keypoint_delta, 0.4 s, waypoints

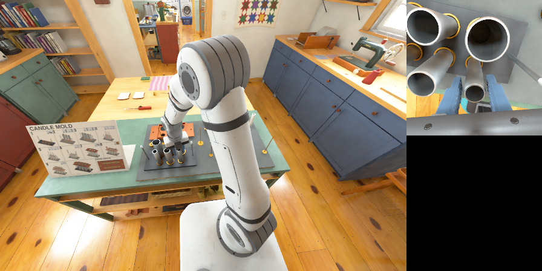R -130 614 420, 0 100 1, 92 -1 39, 34. Base. Head -7 49. Camera 739, 0 75 66, 100 0 0

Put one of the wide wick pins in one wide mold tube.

R507449508500501501500501501 B500500500 E501500
